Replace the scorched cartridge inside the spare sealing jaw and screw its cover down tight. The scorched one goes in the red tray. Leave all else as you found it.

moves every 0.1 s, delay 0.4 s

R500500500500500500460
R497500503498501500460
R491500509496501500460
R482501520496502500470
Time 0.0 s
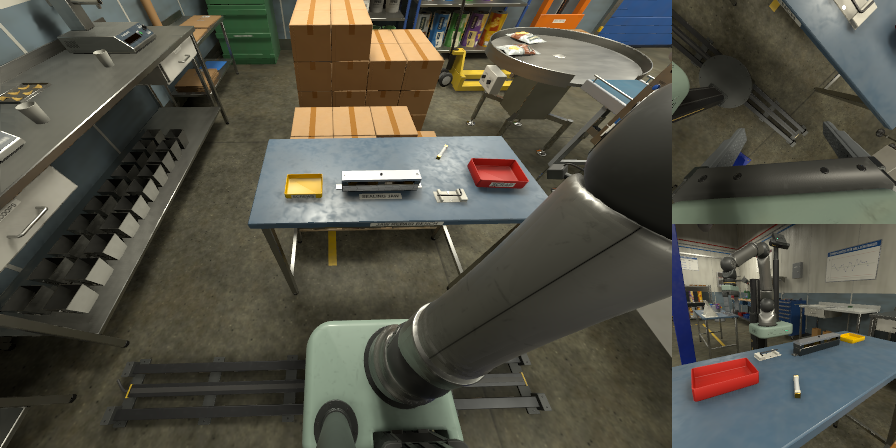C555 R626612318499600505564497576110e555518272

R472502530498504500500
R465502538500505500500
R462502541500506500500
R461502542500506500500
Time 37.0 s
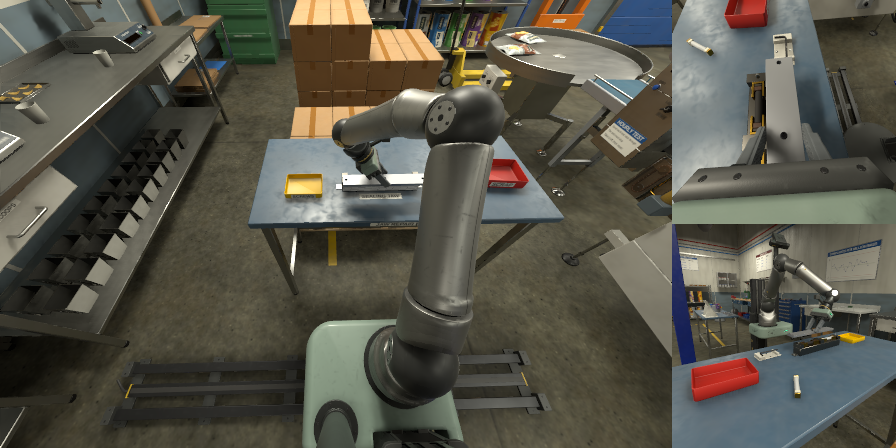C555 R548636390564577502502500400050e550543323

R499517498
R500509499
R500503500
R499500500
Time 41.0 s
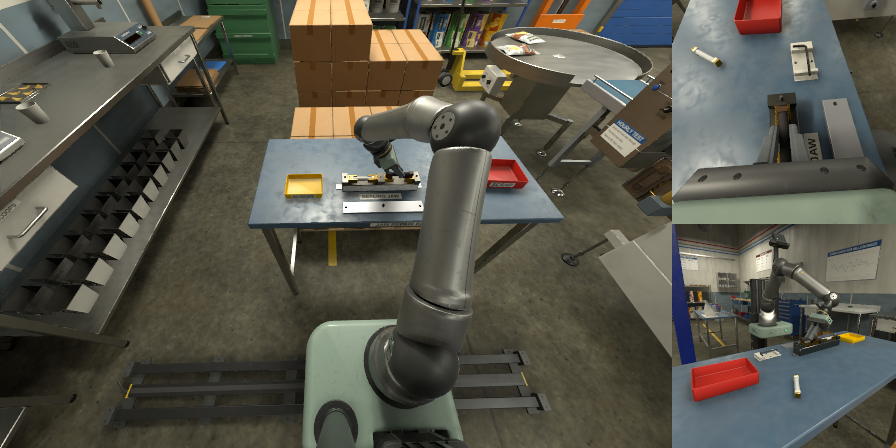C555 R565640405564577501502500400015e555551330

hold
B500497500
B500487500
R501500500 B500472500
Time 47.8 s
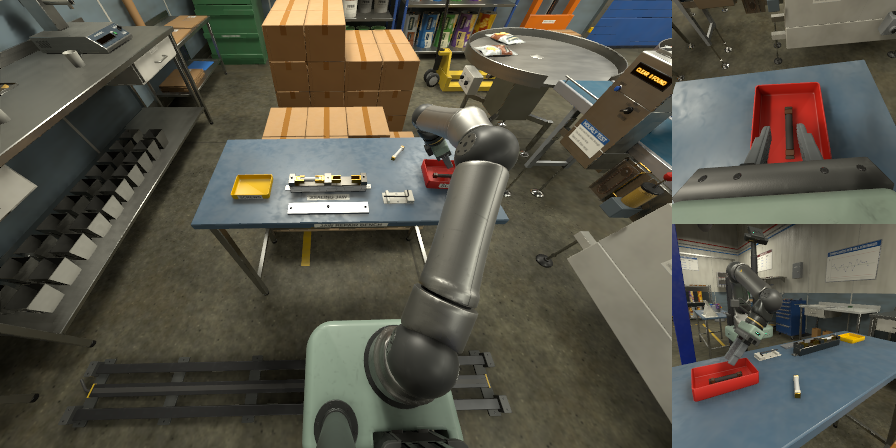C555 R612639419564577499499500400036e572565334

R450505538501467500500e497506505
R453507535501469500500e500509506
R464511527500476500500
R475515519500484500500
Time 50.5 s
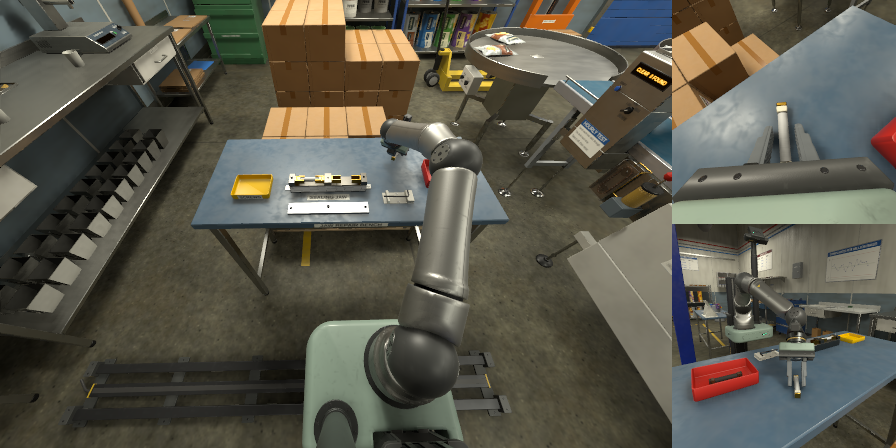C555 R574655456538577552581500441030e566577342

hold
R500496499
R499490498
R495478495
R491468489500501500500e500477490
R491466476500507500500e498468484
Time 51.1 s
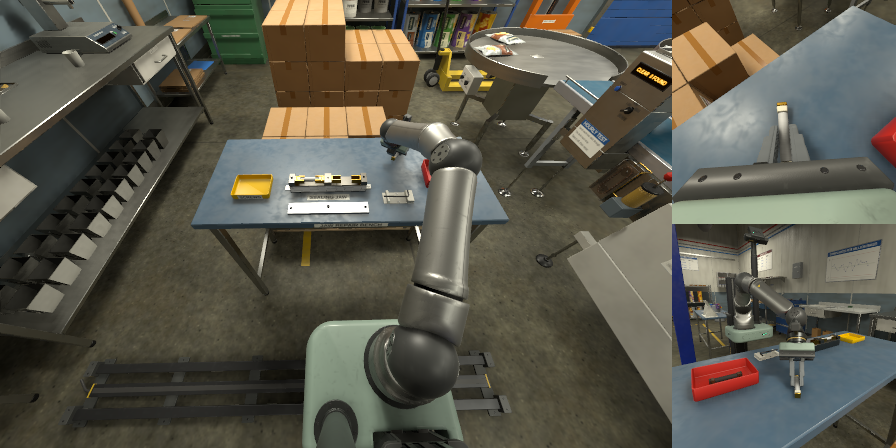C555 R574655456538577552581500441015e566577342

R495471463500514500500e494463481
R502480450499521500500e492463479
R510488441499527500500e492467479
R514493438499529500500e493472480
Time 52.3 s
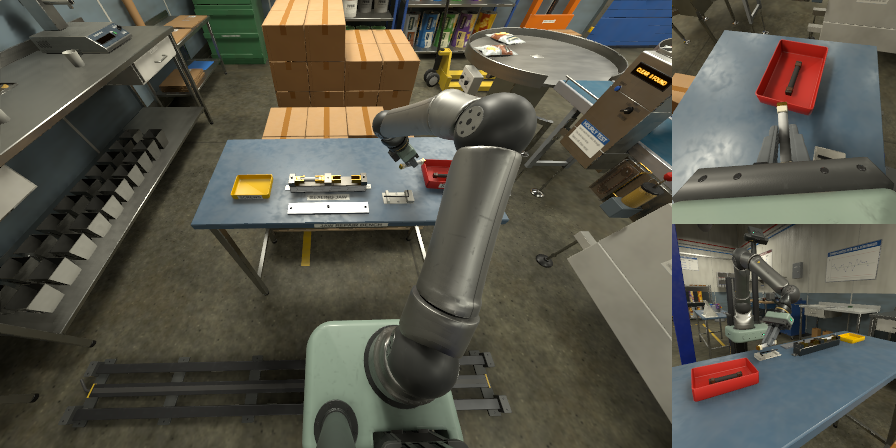C555 R576634412561577520531500405015e561546324

B500507500
B500518500
B500530500
B500540501
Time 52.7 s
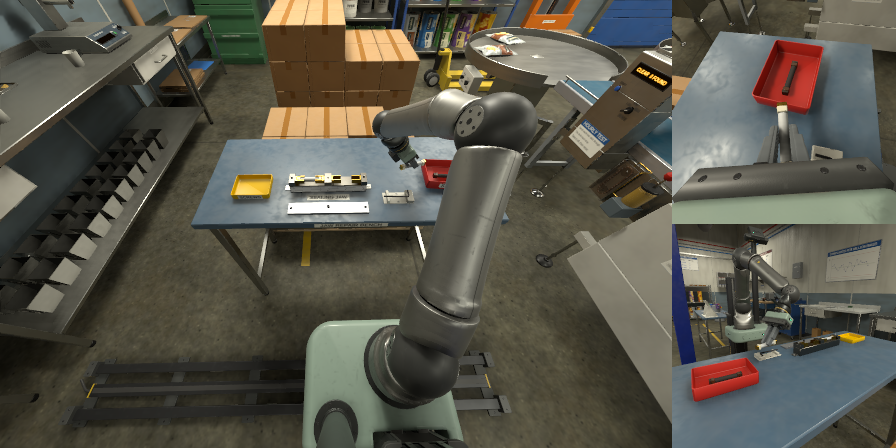C555 R576634411562577518529500404015e561546324

B500549501
B500556500
B500561500
B501562501
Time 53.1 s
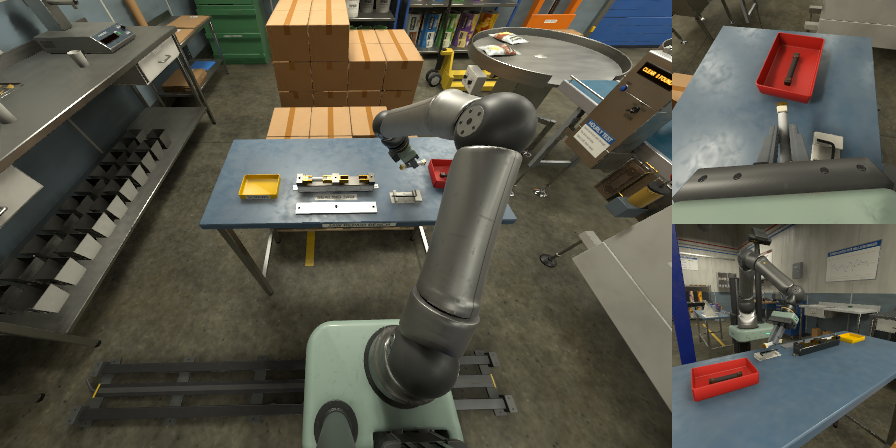C555 R576634411562577519529500404015e563546324

B501561501
B500558500
B500553500
B500545501
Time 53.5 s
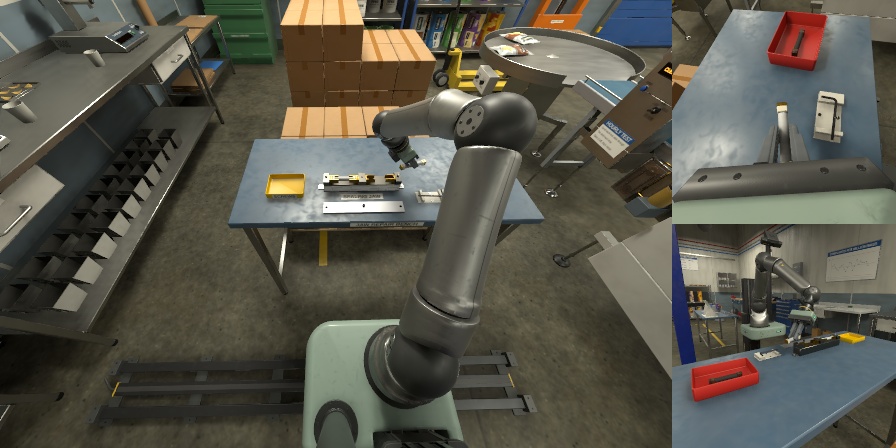C555 R576634411562577519529500404015e565546324

R501500500 B500535501
B501524500
B501513500
hold
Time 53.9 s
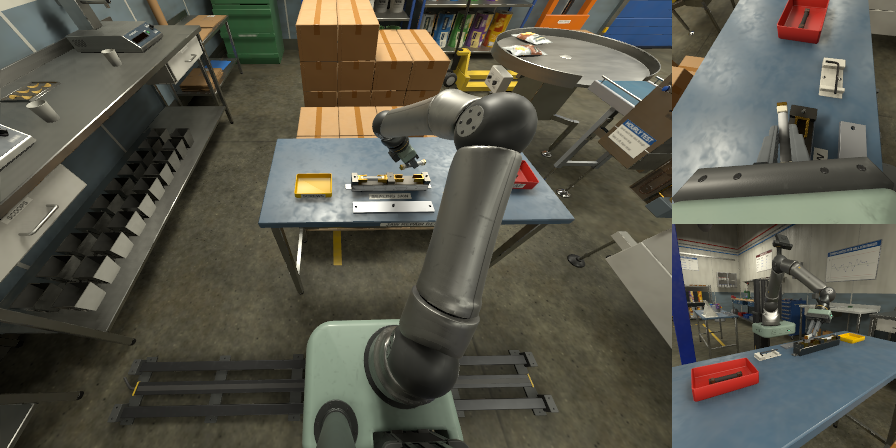C555 R576634411562576519529500404015e564546324

hold
hold
hold
hold
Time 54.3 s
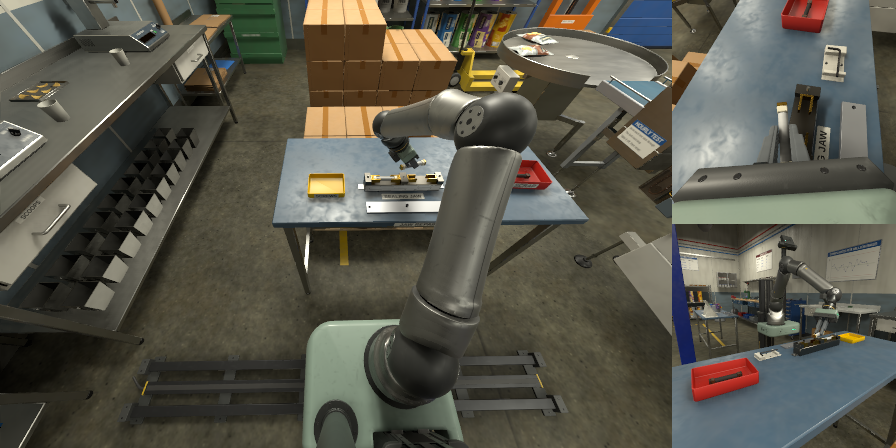C555 R576634411562576518529500404015e562546324

R505500497500504500500
R510501493500509500500
R516504489500514500500
R520507487500516500500
R517509489500514500500
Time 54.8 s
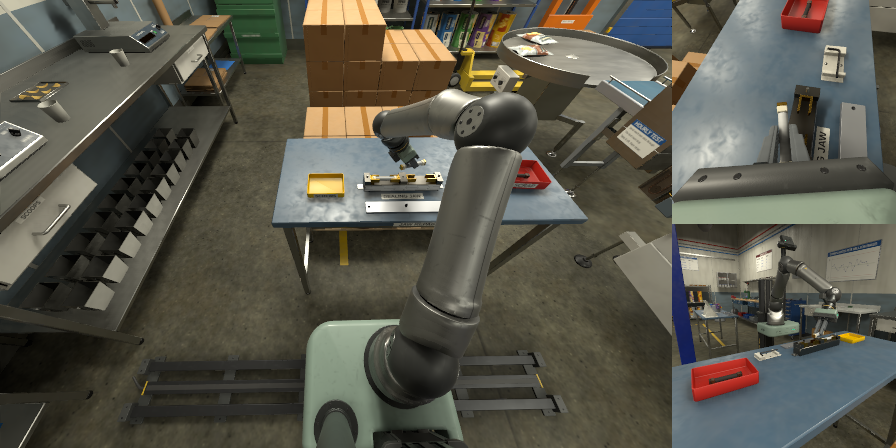C555 R576634411562577519529500404015e561546324

R511510493500509500500
R504509496500504500500
R501506499
hold
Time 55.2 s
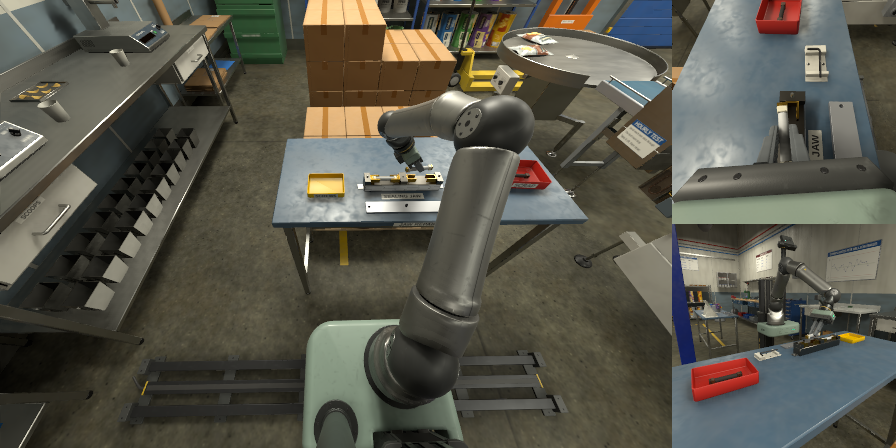C555 R582636407564577509513500401015e562548325

hold
hold
R500500500
hold
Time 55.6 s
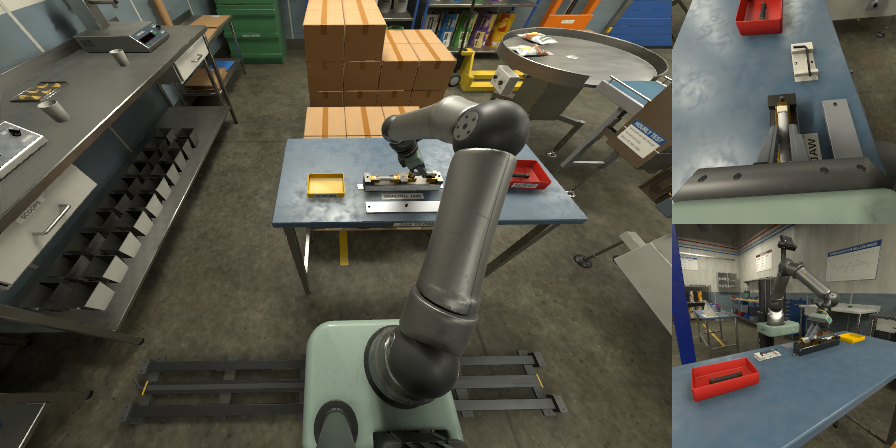C555 R586640405564577501501500400015e563550327

R501500500
R502500500
hold
hold
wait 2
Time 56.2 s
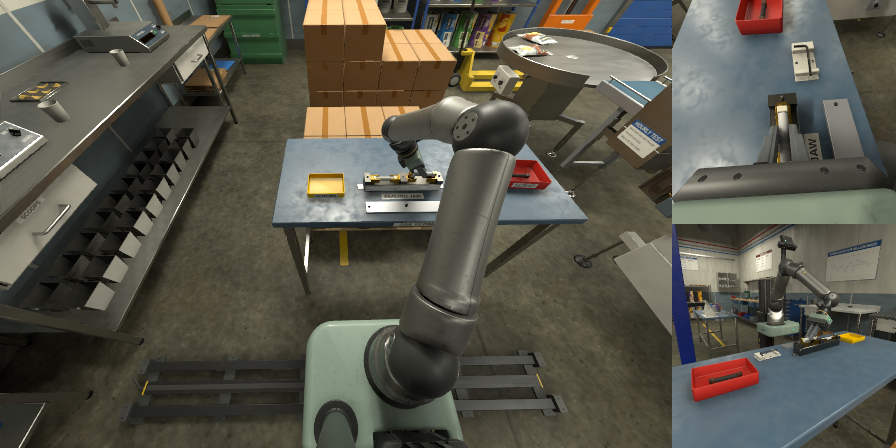C555 R586640405564577501502500400015e563550327

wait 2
R499500500
R499501500500501500500
R498502500
R499503500
R499504500
R500505500
R500504500
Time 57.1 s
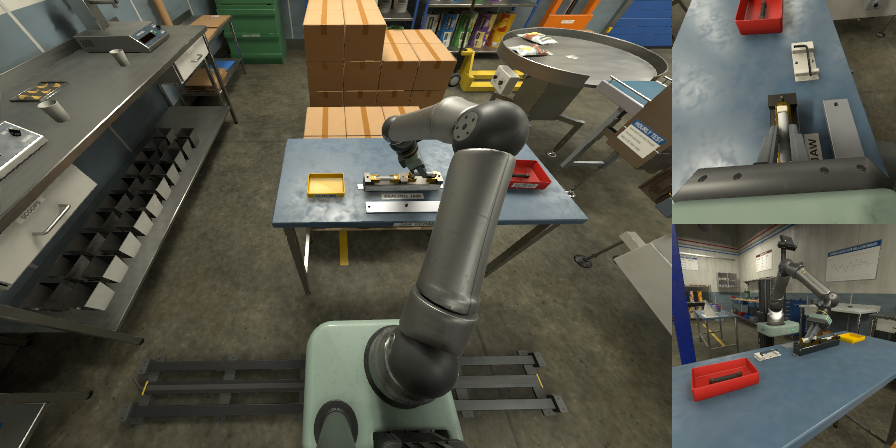C555 R586640405564577501501500400015e563551327

hold
hold
R500500500
hold
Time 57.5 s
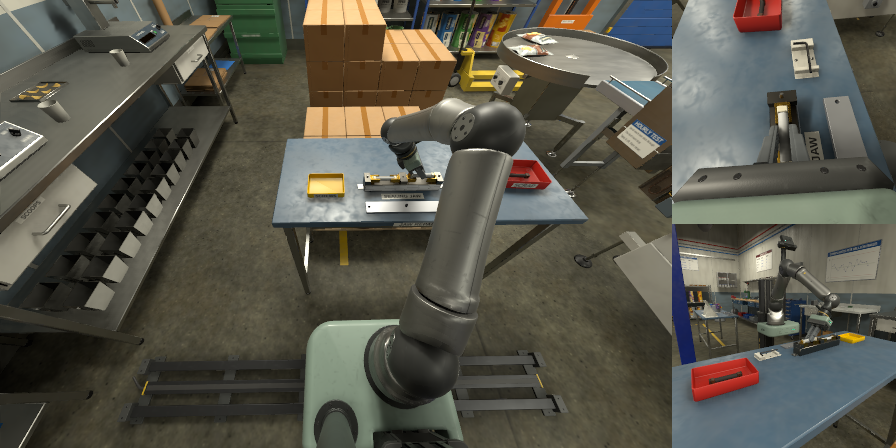C555 R585642405564577501501500400015e563552328

hold
R500501500
R500503500
R500505500
R500506499
R500505499
R500503500
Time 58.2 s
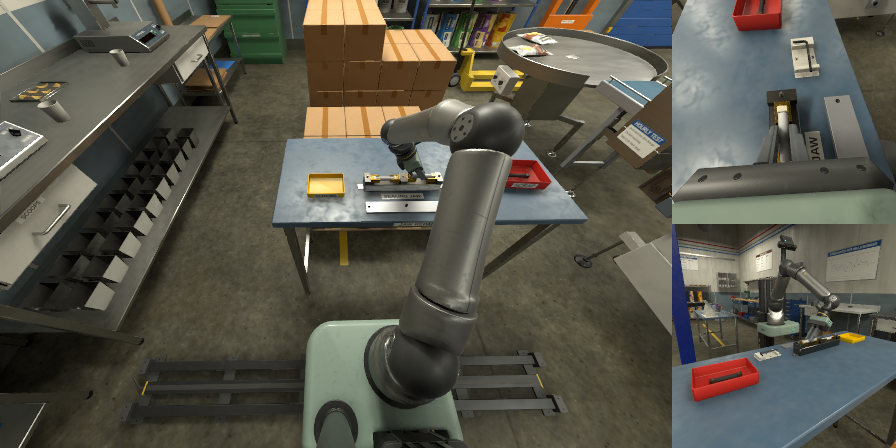C555 R585643405564577501501500400015e563552328

hold
R500501500500500500512
hold
hold
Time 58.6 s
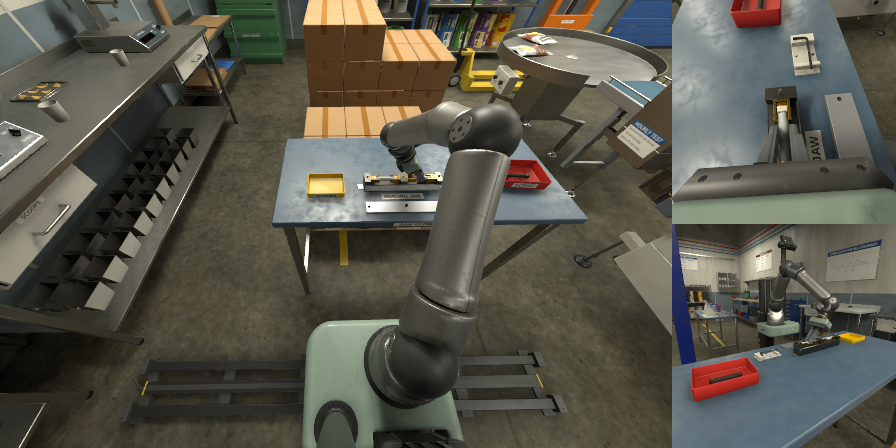C555 R586646405564577501501500400015e563553329

hold
hold
hold
R500494500
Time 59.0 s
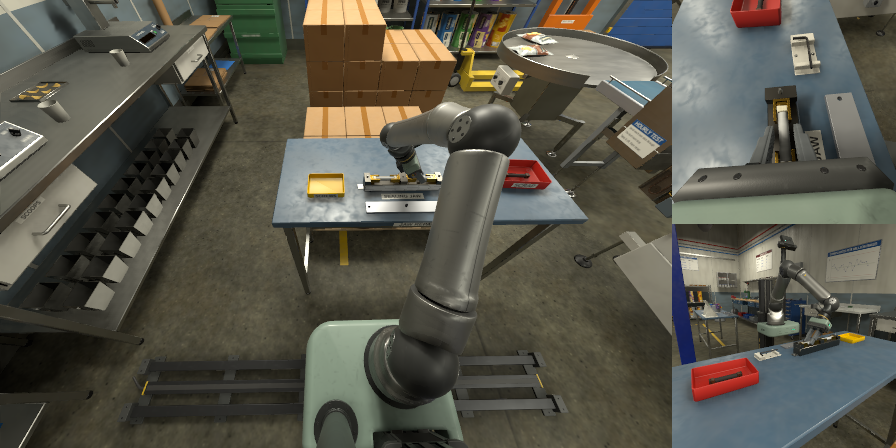C555 R586646405564576501501500400027e563553329

R499488500
R497480496
R493475491500500500540e500485487
R485480480500500500540
R477488470499500500524
R470494462
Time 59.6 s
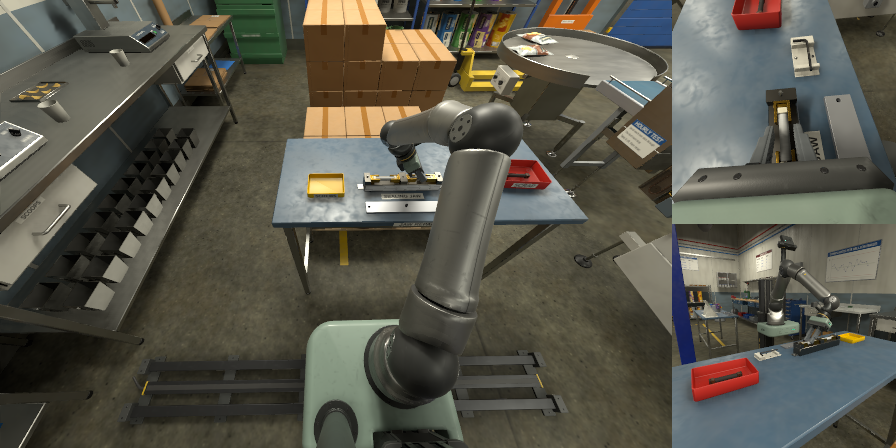C555 R586644405564576501501500400027e563552328

R468500458
R472507462
R477515469
R485525481
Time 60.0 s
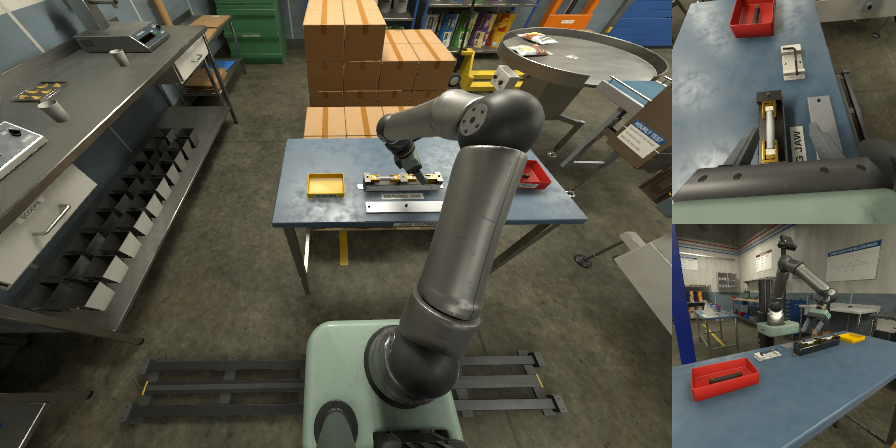C555 R579635396564576501501500400072e561543321

R493530491
R498526497e504512513
R499518499
R500509500
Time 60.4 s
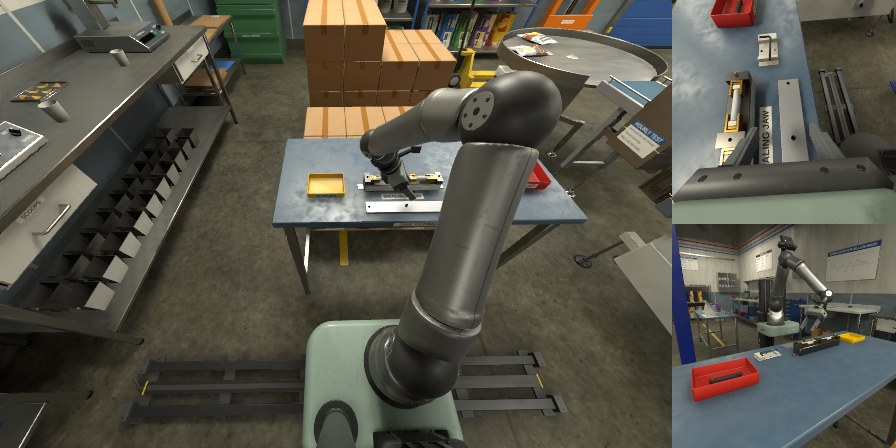C555 R566638380565576501501500400072e555536314

hold
hold
hold
hold
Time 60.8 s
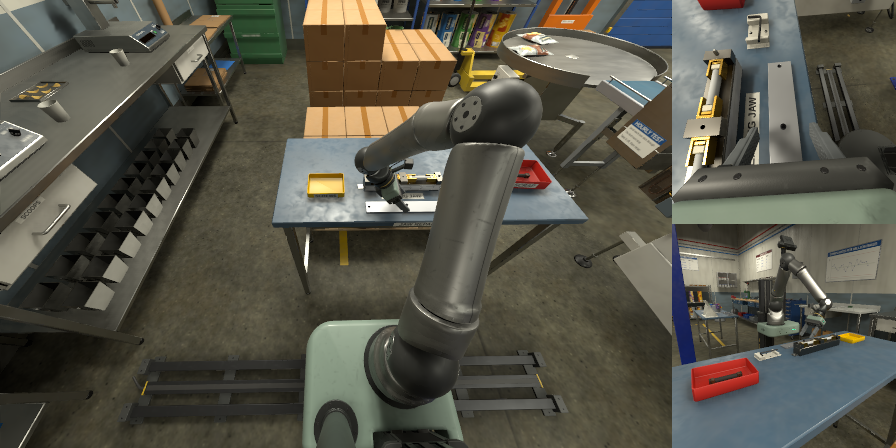C555 R564648377564576500501500400072e556540319

R503503500
R506507501
R508510501
R508511501
R507509500
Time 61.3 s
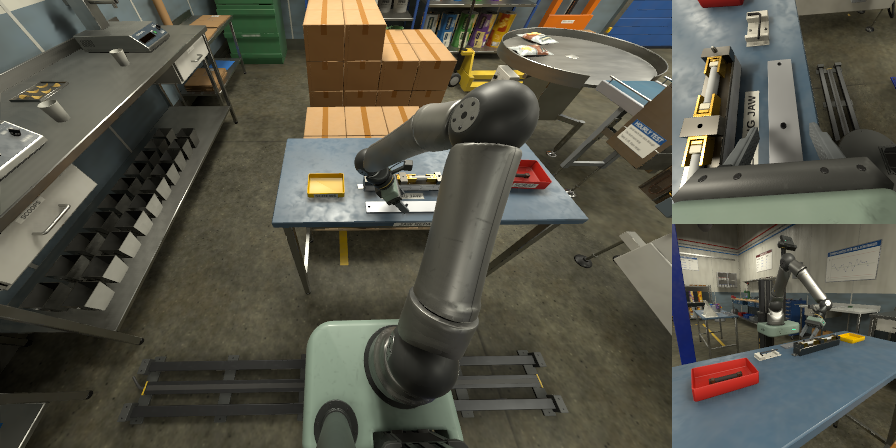C555 R565649378564577500501500400072e556541319

R505506500
hold
hold
R500500500501500500460
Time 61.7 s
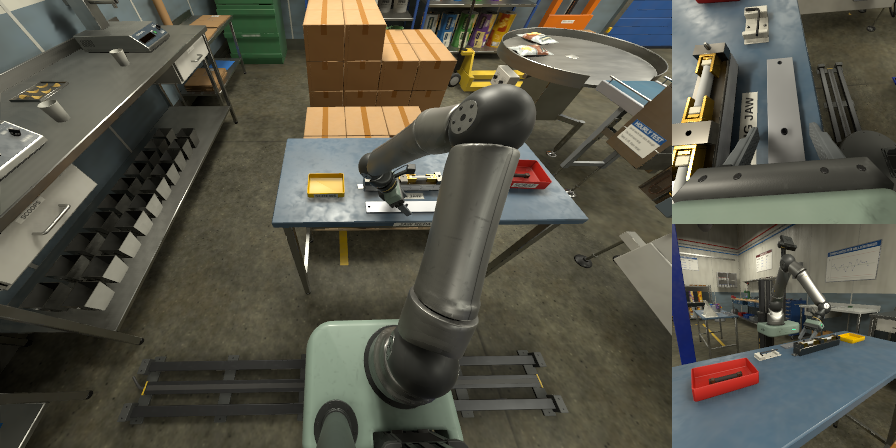C555 R568654378564577500501500400072e557543321

R500500500500500500460
R500500500500500500460
R500499500500500500490
R500499500500500500490
